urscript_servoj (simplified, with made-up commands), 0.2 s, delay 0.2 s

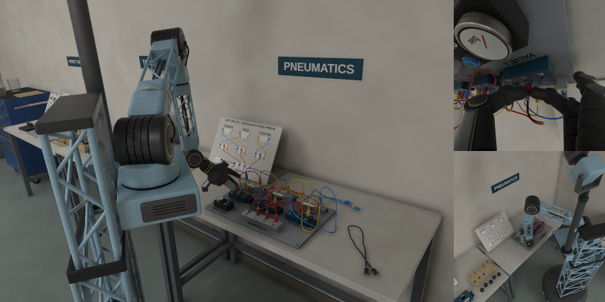R joints -72 60 -5 122 -114 43 95, 444 446 63, 72 0 -69, 0 100 0, 4, tips 0 -16 159, 30 94 177, 0 11 161, -30 93 177. Torso joints 662. Camera 58 -880 795, 23 90 -37, 96 -27 -6
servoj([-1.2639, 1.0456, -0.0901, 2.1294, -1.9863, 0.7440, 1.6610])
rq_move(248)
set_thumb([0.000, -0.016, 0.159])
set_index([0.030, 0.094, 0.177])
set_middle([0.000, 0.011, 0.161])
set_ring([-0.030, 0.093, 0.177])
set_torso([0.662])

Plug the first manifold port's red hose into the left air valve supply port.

servoj([-1.2640, 1.0401, -0.0885, 2.1374, -1.9879, 0.7439, 1.6622])
rq_move(242)
set_thumb([0.000, -0.019, 0.159])
set_middle([0.000, 0.014, 0.161])
set_ring([-0.030, 0.092, 0.177])
